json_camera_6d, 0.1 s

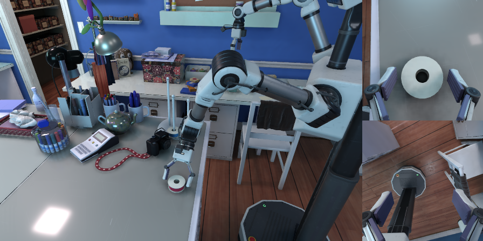R 327 -416 1354, 1 85 53, 53 -45 72, 96. L -18 237 868, -27 95 -18, -92 -20 33, 85. Camera 684, -1 -85 -53
{"right": {"position": [0.327, -0.416, 1.354], "rotation": [-0.851, -0.270, 0.451, 0.526, -0.452, 0.721], "gripper": 0.096}, "left": {"position": [-0.018, 0.237, 0.868], "rotation": [-0.272, -0.254, -0.928, -0.924, -0.200, 0.325], "gripper": 0.085}}

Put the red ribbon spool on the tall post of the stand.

{"right": {"position": [0.328, -0.416, 1.354], "rotation": [-0.851, -0.270, 0.451, 0.526, -0.451, 0.722], "gripper": 0.096}, "left": {"position": [-0.018, 0.240, 0.867], "rotation": [-0.273, -0.255, -0.928, -0.923, -0.202, 0.327], "gripper": 0.085}}
